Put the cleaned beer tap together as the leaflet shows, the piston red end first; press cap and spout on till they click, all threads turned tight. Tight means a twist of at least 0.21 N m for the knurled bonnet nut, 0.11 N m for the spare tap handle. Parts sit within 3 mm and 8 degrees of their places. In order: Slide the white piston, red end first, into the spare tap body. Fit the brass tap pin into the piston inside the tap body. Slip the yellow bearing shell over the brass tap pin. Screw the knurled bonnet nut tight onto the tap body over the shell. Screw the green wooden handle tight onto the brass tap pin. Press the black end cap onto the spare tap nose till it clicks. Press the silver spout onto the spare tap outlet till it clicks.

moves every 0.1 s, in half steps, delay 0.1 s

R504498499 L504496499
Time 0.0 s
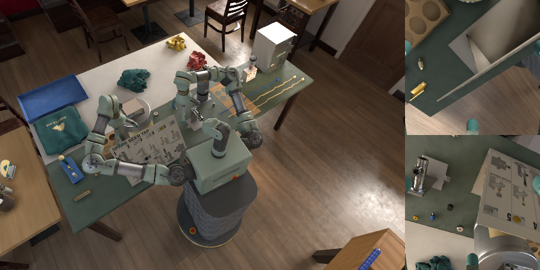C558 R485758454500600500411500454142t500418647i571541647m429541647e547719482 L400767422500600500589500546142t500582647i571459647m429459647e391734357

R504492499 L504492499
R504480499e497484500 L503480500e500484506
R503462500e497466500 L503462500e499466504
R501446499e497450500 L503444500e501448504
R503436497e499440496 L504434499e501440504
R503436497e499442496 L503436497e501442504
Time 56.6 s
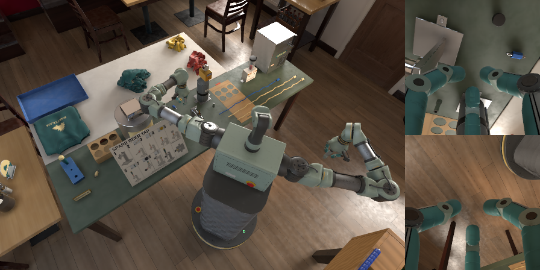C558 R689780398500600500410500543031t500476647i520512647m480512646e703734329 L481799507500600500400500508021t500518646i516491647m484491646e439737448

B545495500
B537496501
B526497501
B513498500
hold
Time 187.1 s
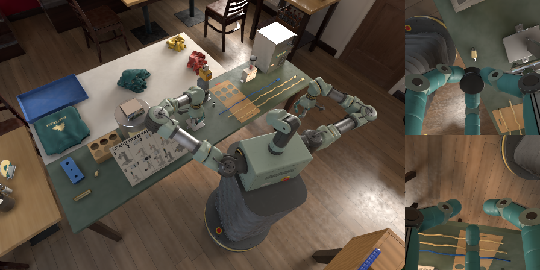C558 R665780476500600500406500466031t500476647i520512647m480512646e724734446 L503778446500600500426500567021t500518645i517490646m484491646e466701389

B519432582
B519433582
B518434580
B517436578
Lt500473484i465521472m535520471 B516438575
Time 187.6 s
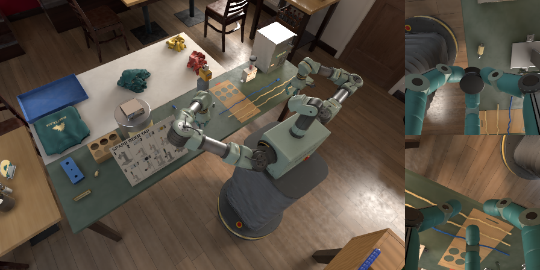C558 R659780512500600500418500443031t500476647i520512647m480512646e725734492 L511778440500600500411500546021t500518645i517490646m484491646e488701375

B516441572
B515445567
B513449561
B511453556
B510458550
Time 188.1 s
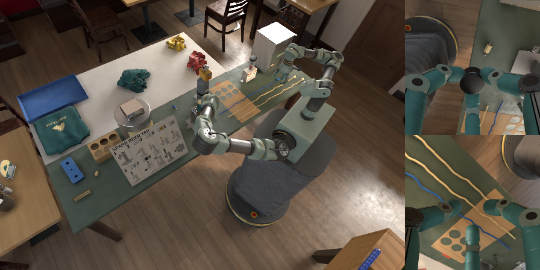C558 R645780542500600500435500424031t500476647i520512647m480512646e714734539 L519778435500600500402500522021t500518645i516490646m484491646e513701367

B509464544
B507470536
B505476529
B504483521
B502489513
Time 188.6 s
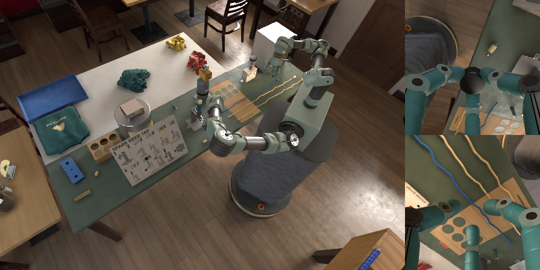C558 R634780558500600500447500415031t500476647i520512647m480512646e702734566 L525778434500600500400500507021t500518645i516490646m484491646e530701365

hold
hold
hold
hold
hold
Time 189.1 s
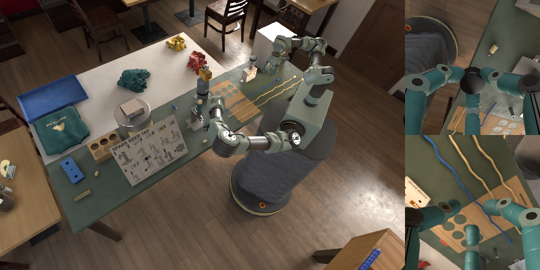C558 R632780560500600500449500414031t500476647i520512647m480512646e700734569 L526778433500600500400500505021t500518645i516490646m484491646e532701365

hold
L499500506507504505500
L497506513515506513500
R501496496 L490516529528514524500
L485524542539518536500
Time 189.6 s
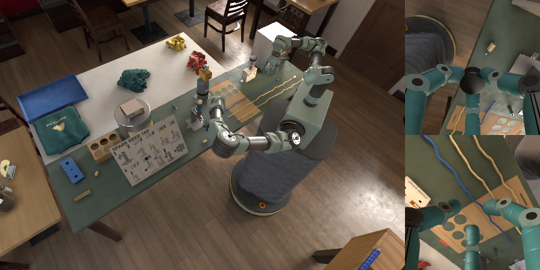C558 R632780561500600500449500414031t500476647i520512647m480512646e700734569 L525779435496600505400495507021t500518645i516490646m484491646e532703363

L477538559549524544500e485586462
L472548566555526551500e482626459
L468560565553526551500e484654465
L468564559551522552500e492660467
Re496500501 L474566549547518551500e504656474
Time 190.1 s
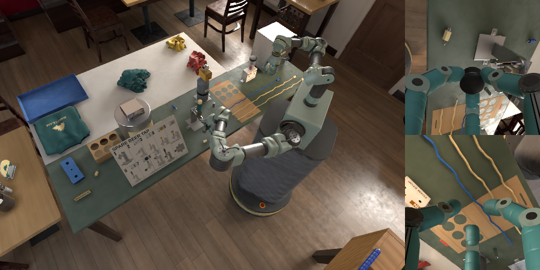C558 R632780560500600500449500414031t500476647i520512647m480512646e700734569 L520787448471588539409463516021t500518645i516490646m484491646e529722357

L487564542543516552500e515656478
L496560536541514552500e528658479
L507552529541514552500e544656476
L513548522539512553500e556652475
L520542516539510553500e566644477
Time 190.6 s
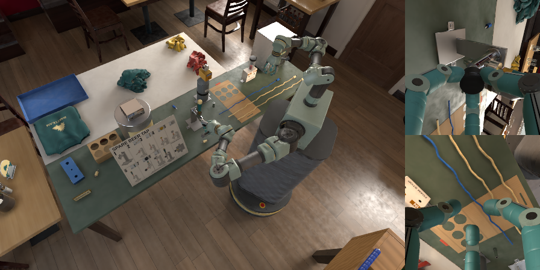C558 R632780560500600500449500414031t500476647i520512647m480512646e700734569 L516801460449551569434425507021t500518645i516490646m484491646e535761350

L518540516536506551500e575642485
L517538519536506551500e585638493
L509536521531504546500e581624506
L500534525523502540500
L490526527516500527500
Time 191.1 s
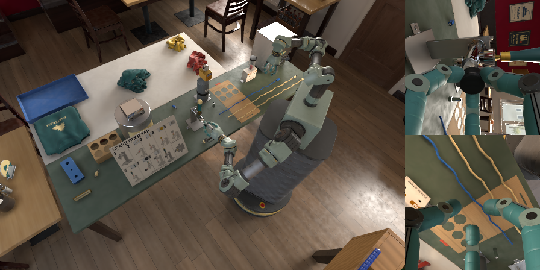C558 R632780560500600500449500414031t500476647i520512647m480512646e700734569 L519809464441511580465407488021t500518645i516490646m484491646e551789349

L487514525510500516500
L488504519
L494500510
hold
hold
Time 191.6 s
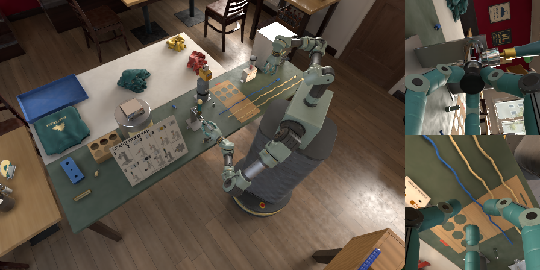C558 R632780560500600500449500414031t500476647i520512647m480512646e700734569 L516812469441501580474405482021t500518645i516490646m484491646e553794353

hold
hold
L500496502i466522471
L499496504
L494496512502500502500
L491496516
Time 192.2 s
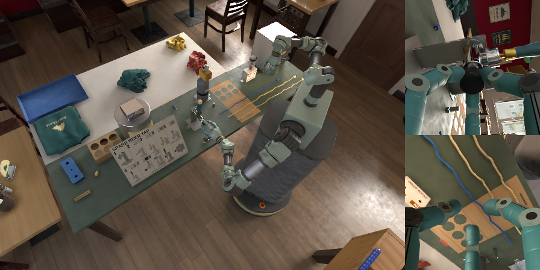C558 R632780560500600500449500414031t500476647i520512647m480512646e700734569 L516812470441501580474405482021t500518645i516490646m484491646e553794354

L489496517
L489496515
hold
hold
hold
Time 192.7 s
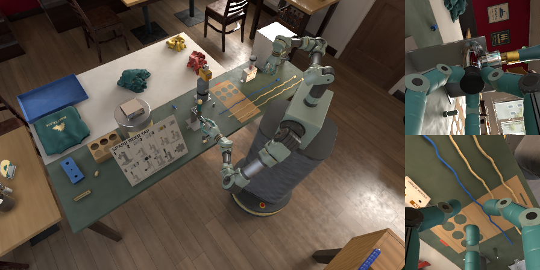C558 R632780560500600500449500414031t500476647i520512647m480512646e700734569 L514811473441500581475405482021t500518645i516490646m484491646e552795357

hold
L498498500
L497498505
L492498510
L489496515
L484496520
L481496523
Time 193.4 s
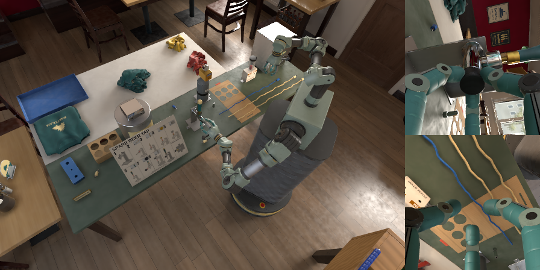C558 R632780560500600500449500414031t500476647i520512647m480512646e700734569 L514811474441500581475405481021t500518645i517491645m484491645e551795358

L479496525t500471482i465520472m534520472
L478496528
hold
hold
hold
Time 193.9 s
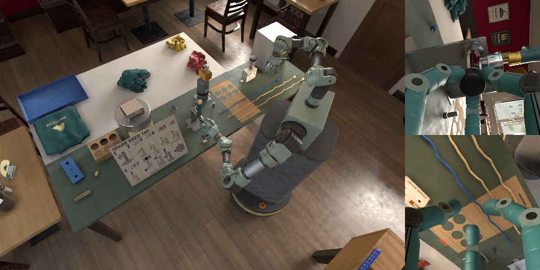C558 R632780559500600500449500414031t500476647i520512647m480512646e700734570 L513812474441500581475405482021t500519645i516491645m484492644e551795359

L487496515
L493496506
L500496498
L505494493
L504494493
hold
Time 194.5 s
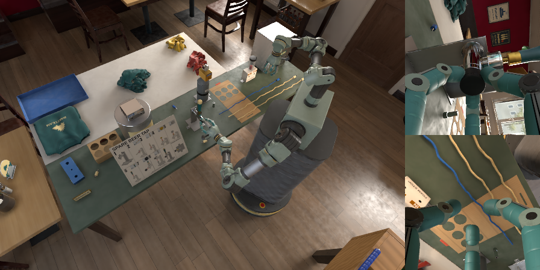C558 R631780561500600500449500414031t500476647i520512647m480512646e700734570 L514812474441500581475405482021t500519645i517491645m485491645e551795358

hold
R492502492500498500500 L503496495t500478488i472516481m527516481
R476510487500496502500 Lt500492497i489506495m510506495
R448522479502492501500 L503496495t500501500i501500500m499500500
R424532472502488502500 L505496493t500502500i501499500m499499500
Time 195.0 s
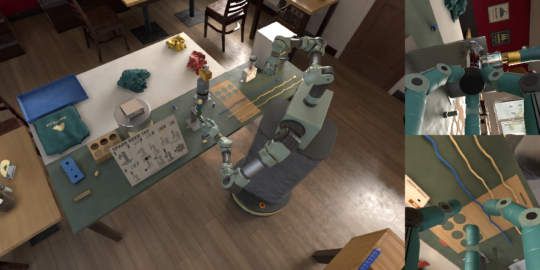C558 R629781560500600500451500413031t500476647i520512647m480512646e696734571 L514811474441500581475405482023t500519646i517490646m484491645e552795358

R402544467502486502500 L509496486t500503499i502499499m498499499
R389550464502484502500 L515496476t500504499i502499499m497499499
R382554461502484502500 L526494459502498500500t500509500i508496499m491495500
R382552459503482503500 L532486443503494497500t500509501i508496500m490494501
R382552459503482503500 L524468435506480492500i506496501m493496501
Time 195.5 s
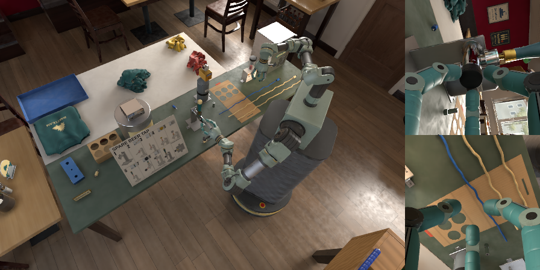C558 R606792553500600501461501408031t500476647i520512647m480512646e670739575 L517811469440500580475405481037t500527645i523487646m477487645e554794352

R384552459503482503500 L510444434512466489500t500503501m497498501
R382554461505484503500 L489422443517454484500e520518499
R383554463505484503500 L476416450521448483500e518530523
R383554463505482503500 L475426463517454486500
R383554463502482502500 L484448473512466489500
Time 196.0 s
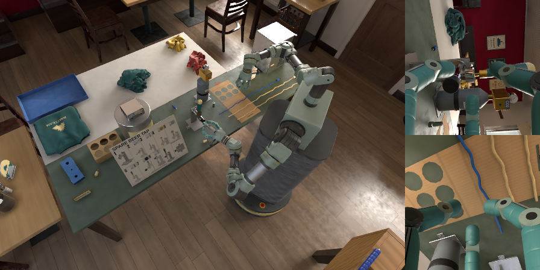C558 R580804545498600504473503404031t500476647i520512647m480512646e643746571 L515797456420500560473411464047t500531646i527484647m472484646e559798351

R384552461502482502500 L492470483507482494500
R384552461503484503500
R384552461505484503500
R384552461505484503500
R391550463505484503500
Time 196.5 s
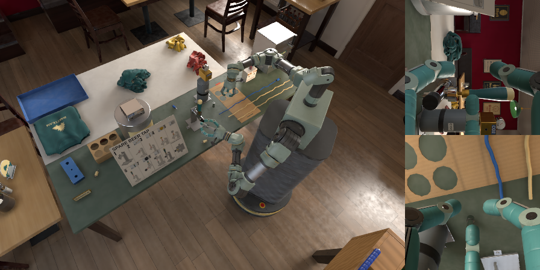C558 R557815538497600505484504401031t500476647i520512647m480512646e623752562 L513793453414501551474413457047t500531646i527484647m472484647e560800353

R403544469503484503500
R425532476503488503500
R449520485502492502500
R475510491
hold
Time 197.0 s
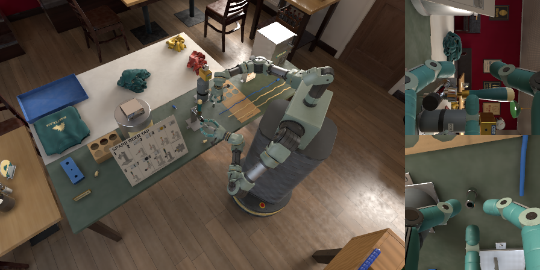C558 R536825532495600507495507400031t500476647i520512647m480512646e606756548 L513793453414500551474413457047t500531646i527484647m472484647e560800353

hold
hold
hold
hold
L502496502
R502498502 L503496503
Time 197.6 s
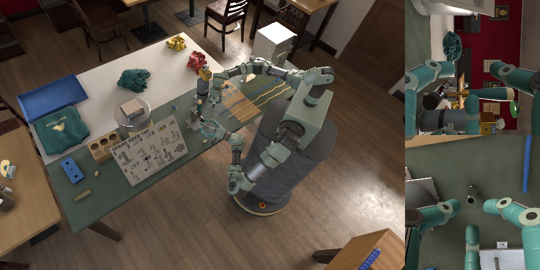C558 R535825531495600507495507400031t500476647i520512647m480512646e605757547 L513793453414500551474413457047t500531646i527484647m472484647e560800353

hold
hold
hold
R505504503
R505516505
R504532507
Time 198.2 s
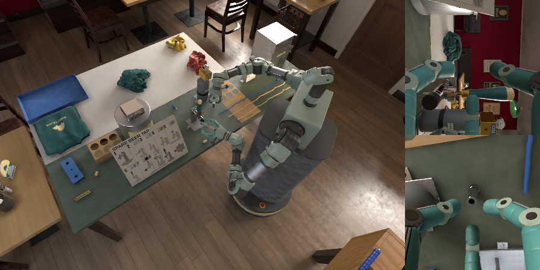C558 R535827532495600507495507400031t500476647i520512647m480512646e605757547 L513793453414500551474413457047t500531646i527484647m472484647e560800354

R503542505
R501538504
R502530502
hold
hold
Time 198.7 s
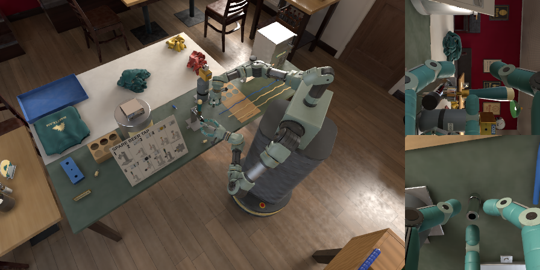C558 R535834533495600507495507400031t500476647i520512647m480512646e605761546 L513793453414500551474413457047t500531646i527484647m472484647e560801354

hold
hold
Rt500505500i496497500m504498500
hold
Rt500505500i496497500m504498500
Rt500505500i495498500m504497500
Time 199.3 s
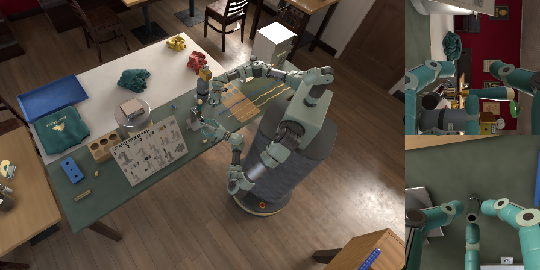C558 R535835533495600507495507400022t500481647i517509647m483510646e605762545 L513793453414500551474413457047t500531646i527484647m472484647e560801354

Rt500505500i495498500m504497500
Rt500505500i495498500m504497500
Rt500505500i495497500m504498500
Rt500503500i495497500m504498500
Rt500502499i498498499m501499499
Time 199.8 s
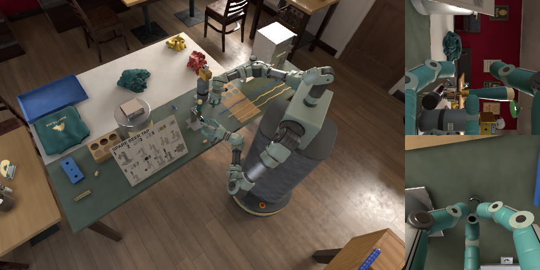C558 R535834533495600507495507400012t500486647i512507648m487507647e605762545 L513793453414500551474413457047t500531646i527484647m472484647e560801354

Rt500507496i491494494m509495495
Rt500513493i484490489m516491490
Rt500517491i480488486m520489487
R502494500 L505496505
R502484500t500513493i484490489m516491490 L512498516500498500500
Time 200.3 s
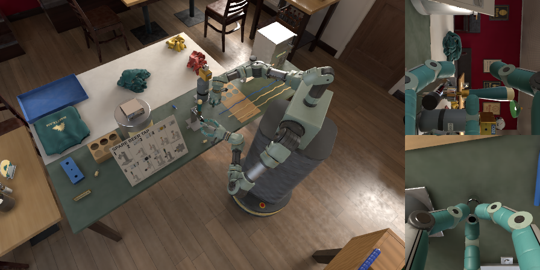C558 R535835533495600507495507400009t500488646i510507646m489506646e605762545 L513793453414500551474413457047t500531646i527484647m472484647e560801354

R502472498497496503500t500511494i487491491m513493492 L525498535
R500460492491492506500 L540498557
R498456482480484513500 L555496578
R494458466468472522500 L567496593
R494464454456460533500 L570496599e527550619
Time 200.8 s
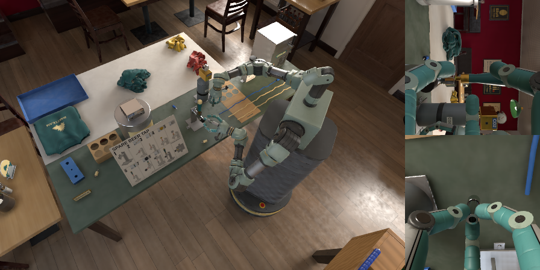C558 R534827529489599497504497400009t500488646i511507646m489506646e609760549 L522793466413500550475413457047t500531646i527484647m472484647e564810369

R491466443448452543500 L565496594
R490464441444448552500i485491491m514492491 L553496578
R490456439444448558500t500513493i483490489m516490490 L540498557
R493448444447452564500t500515492i481489488m518489489 L526498533
R496442448450456567500i481488487m519489488
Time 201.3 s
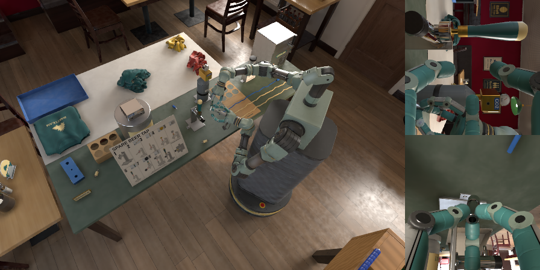C558 R531819516464579451547470417009t500488646i510507646m489506646e622772554 L532792482413500550475413457047t500531646i527484647m472484647e570816388

R501436452451460573500
R505430458452464577500
R508424465454470578500
R512420471456474578500
R509426469461480573500
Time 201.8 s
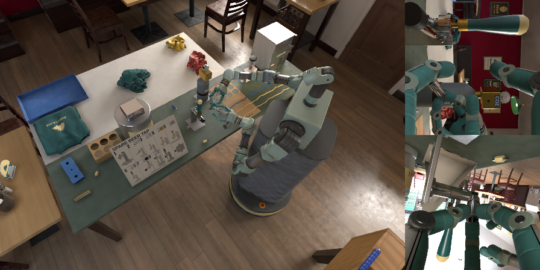C558 R531802506450530419580482443009t500488646i510506646m489506646e631787550 L533792482413500550475413457047t500531646i527484647m472484647e570817389

R501438461467486561500
R488456449475492545500
R475472436485496526500
R471486437
R476492448t500513493i484490490m516491490
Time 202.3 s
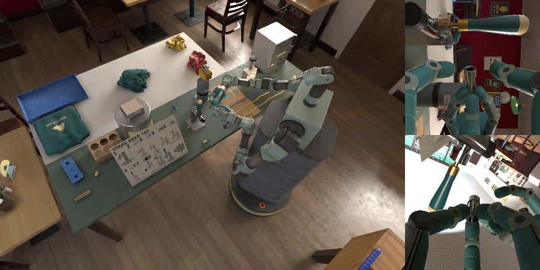C558 R529793497450500413587499450009t500488646i510506646m489506646e629795542 L533792482413500550475413457047t500531646i527484647m472484647e570817389

R485496469t500511494i487492492m513493492
R494496483
hold
hold
hold
hold
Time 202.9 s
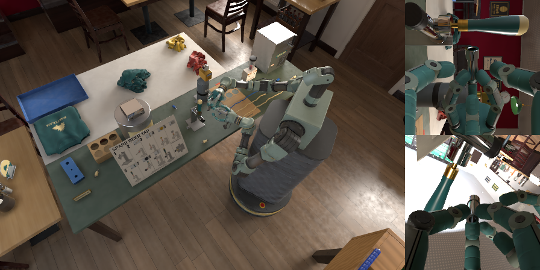C558 R526793492450500413587500450009t500488646i511507646m489506646e625796538 L533793482413500550475413457047t500531646i527484647m472484647e570817389

hold
R502498498 L502498498
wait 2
L498498500502498500500
L493496504504496499500
L484496510504494499500
L477496516504494499500
L471496519
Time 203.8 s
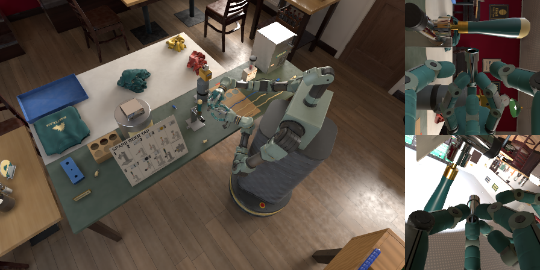C558 R526793491450500413587500450009t500488646i511507646m489506646e625796538 L530792484412500548476414455047t500531646i527484647m472484647e570817391

L471498517
L475496514
L481498508
hold
hold
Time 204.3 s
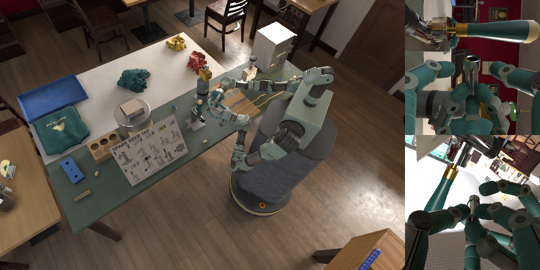C558 R526793491450500413587500450009t500488646i511507646m489506646e625796538 L525793487412500547476415454047t500531646i527484647m472484647e568815393

hold
Lt500496500i497502500m503502500
Li496503500m504502500
Lt500496500m504502500
Lt500496500i496503500m504502500
Lt500496500i496502500m504503500
Lt500496500i496502500m504503500
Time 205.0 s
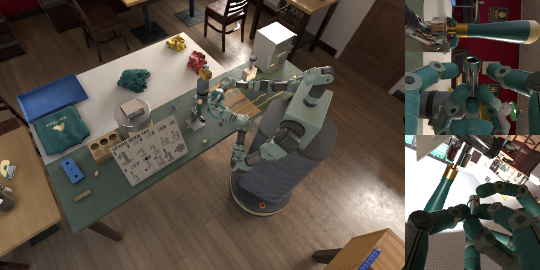C558 R526793492450500413587500450009t500488646i511507646m489506646e625796538 L525793487412500547476415454036t500526646i523487647m477486647e568815393

Lt500496500i496502500m504503500
Lt500496500i496502500m500500499
Lt500496500i496502500m499500499
Lt500496500i496502500m499499500
Lt500496500i496503500
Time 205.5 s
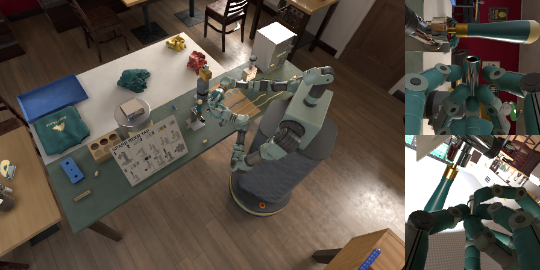C558 R526793491450500413587500450009t500488646i511507646m489506646e625796538 L525793487412500547476415454028t500520646i518490647m478488646e568815393

Lt500496500i496503500
Lt500496500i496503500
Lt500496500i499500500
Lt500497498i495503497m506503498
Lt500494496i490506494m511507495
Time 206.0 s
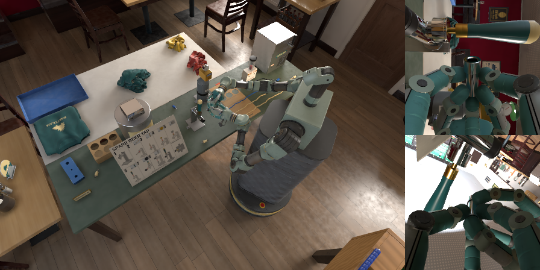C558 R526793492450500413587500450009t500488646i511507646m489506646e625796538 L525792487412500547476415454023t500516647i514492647m477487647e568815393

Lt500491495i485509491m515509493
Rm513491492 Lt500494497i491506495m509505496
hold
L502496498i493507496
hold
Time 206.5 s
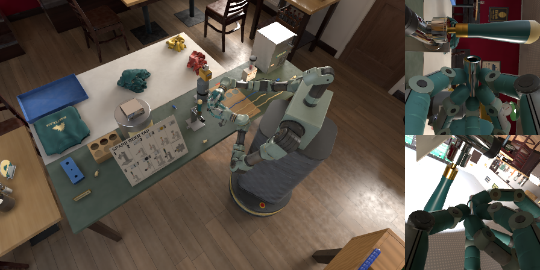C558 R526793491450500413587500450009t500488646i511507646m489506646e625796538 L525793487412500547476415454019t500515646i512492646m480488646e568815393

hold
Rt500506497i493496496m507496496 Lt500493497i491508495m509505497
Rt500501500i499500500m501500500 Li491508494m509505496
Rt500498500i501501500m499501500
Rt500497500i502501500m498501500 Lt500492496i491508494
Rt500496499i503501499m497501499
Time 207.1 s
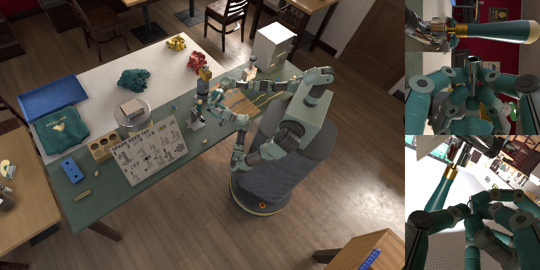C558 R526793491450500413587500450012t500487647i512508647m487507647e625796538 L525792487412500547476415454019t500515646i512493646m481488646e568815393

Rt500492500i508503500m493504500
Rt500486500i513507500m487507500
Rm490506500
Rt500492500m493504500
Li491509494m507505497
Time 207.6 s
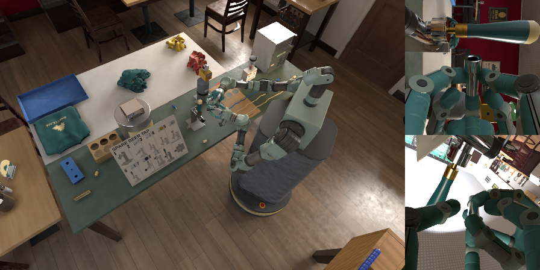C558 R526793492450500413587500450040t500472646i524514646m476514646e625796538 L525792487412500547476415454018t500515646i513493646m481489646e568815393

hold
hold
R504498501
R508498506
R515498519e509502502
R522496534
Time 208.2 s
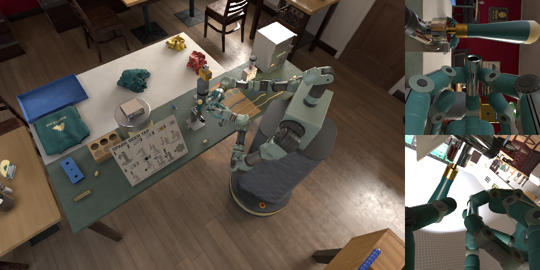C558 R526793492450500413587500450044t500470646i526515647m474515646e626796539 L525792487412500547476415454019t500515646i513493646m481489646e568815393

R532496550504504499500
R541496564511510495500
R551494579524518490500 L503502495494500501500
R557492589537526483500 L507510486483502508500
R558492591546532479500 L513528468465504518500
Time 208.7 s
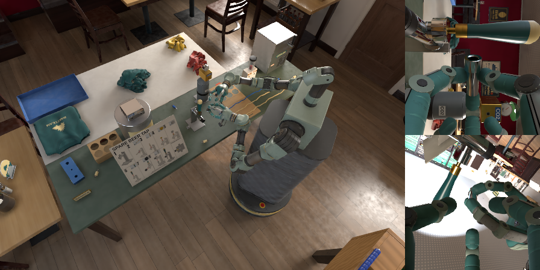C558 R534793506445510417583501444044t500470646i526515647m474515646e639793549 L525793487412500547476414456019t500515646i513493646m481489646e568815392

R557492586548534479500 L518546447442508532500e465476426
R547492571543530480500 L526566426420512543500e456466406
R534492552531524485500 L529578413405514553500e453454394
R519494530521514491500 L527586412398516556500t501491496i491510494m506504498
R509496512509506496500 L519584422399518560500i490511493m507504497
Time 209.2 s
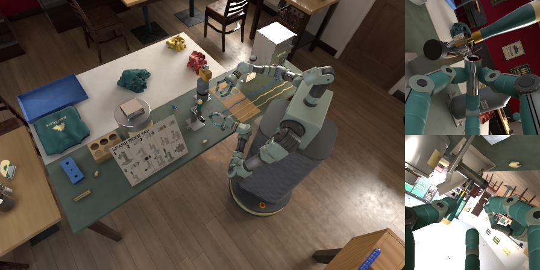C558 R544793523432541439570509429044t500470646i526515647m474515646e654781562 L530806474415501553502400506019t500515646i513493646m481489646e560808373

L502580446403518559500t501489495i489511492m509505496
L476576477411516557500t501488494i487512491m511507495
L453566509425514550500t501487494i486512491m511507495
L436556533441512540500t501487494e448464541
L432542544459508528500t501487494e454472552
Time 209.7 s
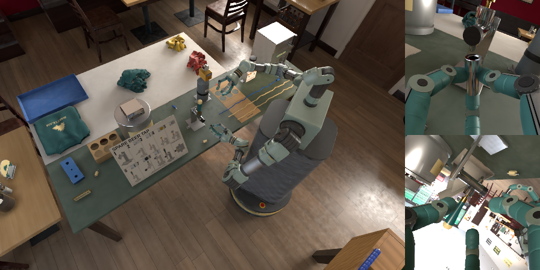C558 R544793524432543441569511428044t500470646i526515647m474515646e654780563 L526823467421505561544435562018t500515646i513494646m482490645e550798369

L439528545477504516500t501489494i488511492m507505497e465480551
L453518537489502507500t501491496i490510494m504503499
L469508526t501491495
L483504514t501491495i490510493m504503498
Lt501491495
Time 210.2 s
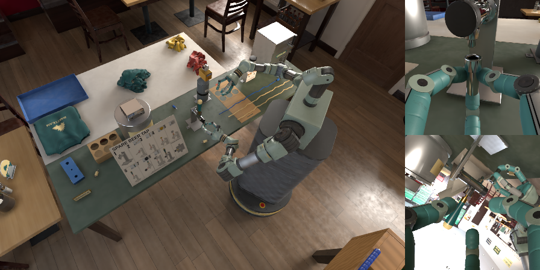C558 R544793524432543441569510428044t500470646i526515647m474515646e654780563 L515829475422506563552450569018t500515646i513494646m481489646e545796377

hold
hold
L498498502
L493496506
R502498498 L486496509
